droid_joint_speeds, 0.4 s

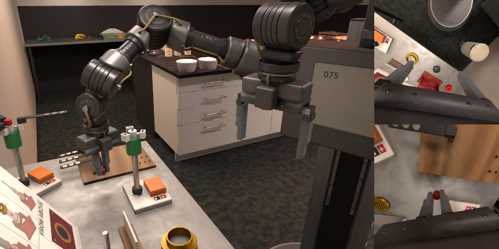R joints -56 132 24 83 -52 26 32, 526 -545 64, 0 0 -100, -100 2 0, 16. L joints 139 -12 -115 86 -55 50 -167, 452 -71 280, 0 0 -100, 0 100 0, 110. Torso joints 607. Base. Camera 927 131 522, -70 -60 -39, -65 76 0

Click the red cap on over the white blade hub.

[0.55, 0.14, -0.01, 0.16, -0.39, 0.26, 0.15, 1.00, 0.00, 0.00, 0.00, 0.00, 0.00, 0.00, 0.00, 0.00, 0.000, 0.000, 0.000, 0.000]
